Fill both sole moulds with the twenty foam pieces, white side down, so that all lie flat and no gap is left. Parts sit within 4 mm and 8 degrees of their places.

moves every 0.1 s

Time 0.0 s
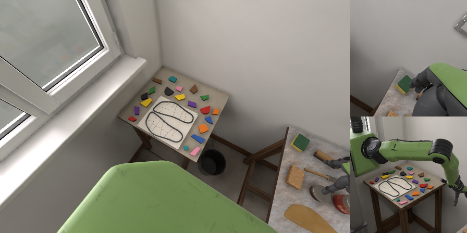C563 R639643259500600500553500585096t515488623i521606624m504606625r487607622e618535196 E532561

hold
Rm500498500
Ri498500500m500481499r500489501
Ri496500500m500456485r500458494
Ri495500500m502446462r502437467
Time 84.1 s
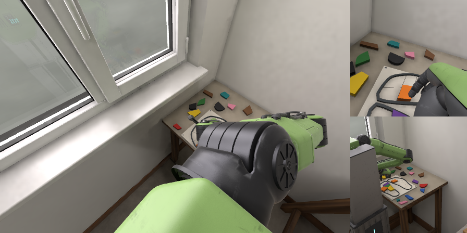C557 R537663337484595525583500556044t515507625i515587626m507543574r490540566e590591294 E451555

hold
hold
hold
hold
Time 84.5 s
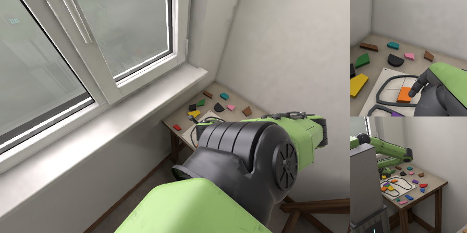C557 R537663337484595525583500556044t515507625i515587626m507543574r490540566e590591294 E451556

R498505500496492496500t500501500i500499500
R496512500492484492500t500503500i500497500
R496516499490480490500
R495516499489479489500t500503500i500497500
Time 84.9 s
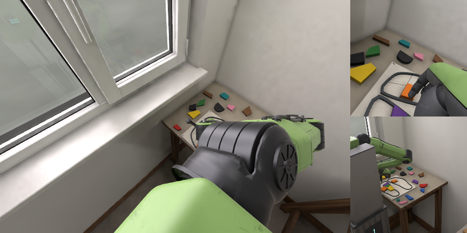C557 R536667336490599512570498571040t515509625i515585626m507543574r490540566e589594292 E451556

R495514499491481490500t500503500i500496500
R496511499493485492500
R498506499496491496500t500503500i500496500
Rt500503500i500495500
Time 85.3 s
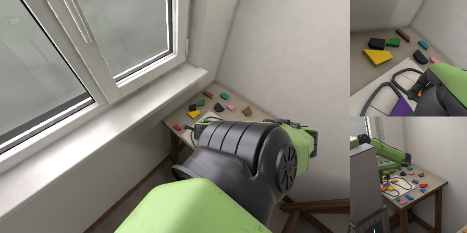C557 R535672335500600500552500585035t515512625i515580626m507543574r490540566e587598290 E451556

Rt500503500i500495500
Rt500504500i500494500
Rt500504500i500494500
Rt500504500i500494500
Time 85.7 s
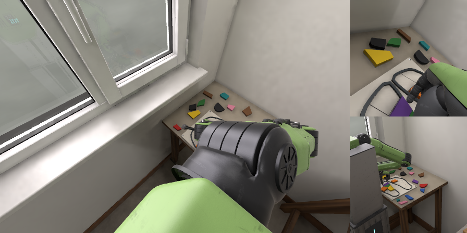C557 R535672335500600500552500585027t515516625i515573626m507543574r490540566e587598290 E451556

Rt500505500i500493500
R500501500t500505500i500493500
Rt500505500i500493500
R500502499t500505500i500493500
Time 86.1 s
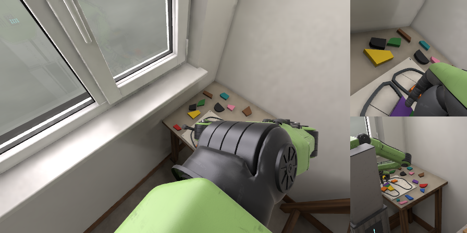C557 R535673335500600500552500585017t515522625i515565626m507543574r490540566e587598290 E451556

R500503499t500505500i501493500e500503500
R500503500t500506500i501493500
R500503500t500506500i501493500
R499504500t500506499i501493499e500505500
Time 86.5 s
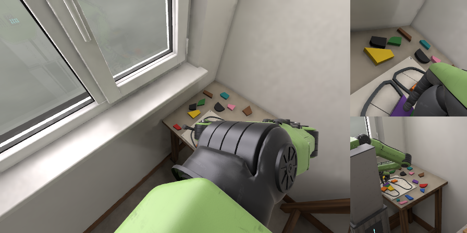C557 R535673335500600500552500585006t515529625i516556626m507543574r490540566e587598289 E451556

R499505500t500506500i501494499e500506500
R500504500t499505500i500497499e500505500
R500504500t500505500e500504500
R500505499t500506500e500504499
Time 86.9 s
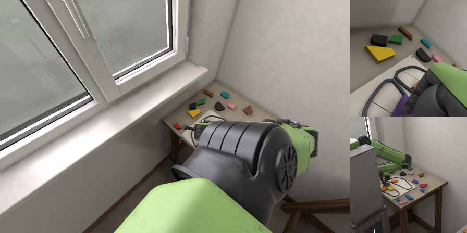C557 R535672335500600500552500585000t515535625i517551625m507543574r490540566e587598290 E451555

R500504499t500506500e500505500
R500503500t500506500
R500504500t500503499i500498500
Rt501505498i501495499m500500498r500500498e499504499
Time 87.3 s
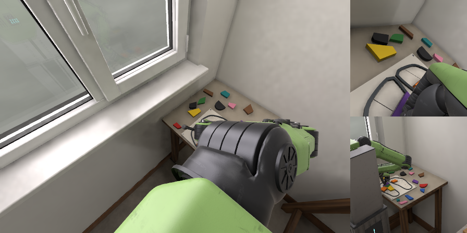C557 R535672335499600500552500585000t515540625i516553626m507543574r490540566e587598290 E451556

R501504501i501494498m500500497r500500497
Ri501494498m500500497r500500497
Rm500500497r500500497
Rr500501498
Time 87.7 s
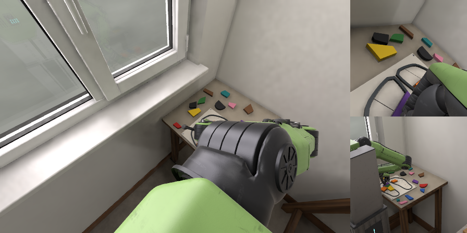C557 R534672335499600500552500585000t515540624i517551626m507543570r490540562e588598290 E451556

Rm500500498
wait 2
R501497503501501500500
R500490507504502501500
R497485517508506504500t500505499
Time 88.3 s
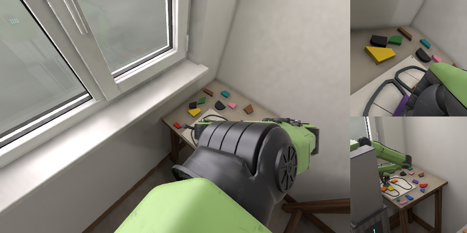C557 R534670337499600503553498585000t515540624i517551625m507543569r490541561e588596292 E451556

R495484527511510507500t500504499i501496499
R495486540514514511500t500494501i499507502m500500501r500500501
R495489549516517514500t500473502i498528503m500500504r500499503
R495490553516518516500t501464501i498541500m500500505r500499505
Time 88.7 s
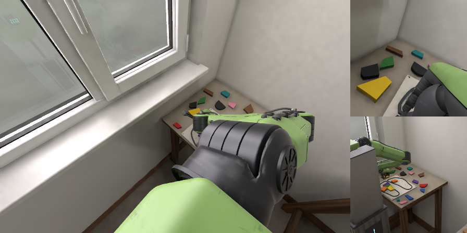C557 R532665351488597521567493574000t515537625i516555627m507543569r490541562e586594300 E451556

R496489552515517516500t500467498i499533498
R497489546513515513500t500481498i500521497
R497491537509512510500i500511497
R498495520505507506500i500507497
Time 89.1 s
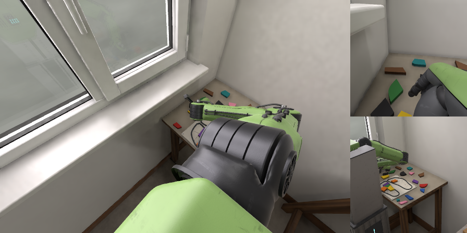C557 R530660374475586545585497552053t515499625i515590628m507543574r490540566e580597305 E451556

R500497506502502502500
R501499500
hold
Ri500501500
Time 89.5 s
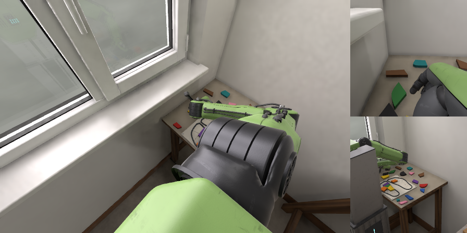C557 R529659376474584547586498550056t515498625i515595625m507543574r490540566e580597305 E451556

R500505500e500505501
R500513500e500514501
R500521500e500521500
R500524500e499524499
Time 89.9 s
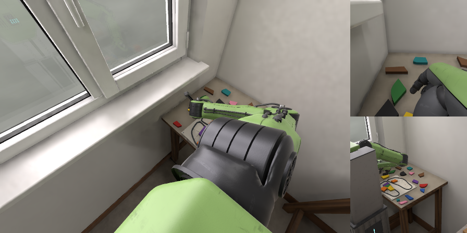C557 R530659376475584547586498550057t515498625i515596625m507543574r490540566e580597305 E451555

R499524500e499524499
R499520499e500521501
R499512499e501513501
hold
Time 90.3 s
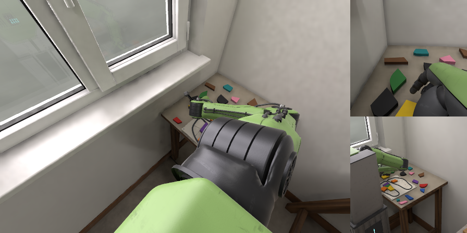C557 R529659376475584547586498550057t515498625i515596625m507543574r490540566e580596305 E451556

hold
R501507500499500501500
R501514499498500501500
R500510499498500501500
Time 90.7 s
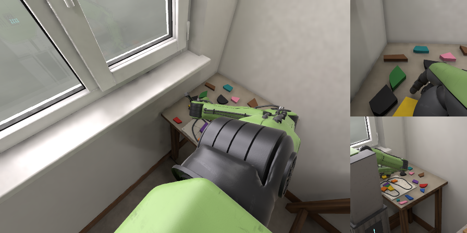C557 R530662376474585546586500550057t515498625i515596625m507543574r490540566e579598304 E451556

hold
hold
Rt500503500i500495500
R500500500i500494500
Rt500503500i500494500
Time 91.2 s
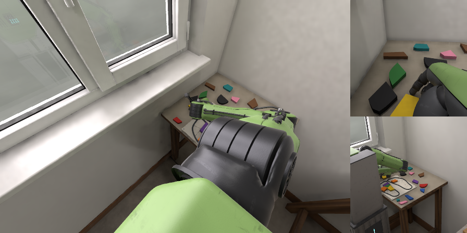C557 R529663376473585545586500550052t515500625i515592625m507543574r490540566e579599304 E451556

Rt500503499i500494500
Ri500494500
Rt500504500i500494500
Rt500502500i500498500
